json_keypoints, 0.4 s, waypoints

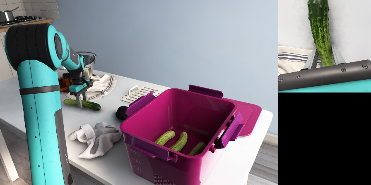R 778 -22 19, 0 0 -100, -85 53 0, 38. Camera -358 -194 606, 89 -10 -44, -14 -99 -6
{"arm": {"points": [778.4, -21.7, 139.3, 802.9, -37.3, 19.3, 753.9, -6.4, 19.3]}}

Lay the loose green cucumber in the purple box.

{"arm": {"points": [777.6, -22.7, 150.6, 798.6, -35.9, 30.7, 757.6, -9.6, 30.6]}}
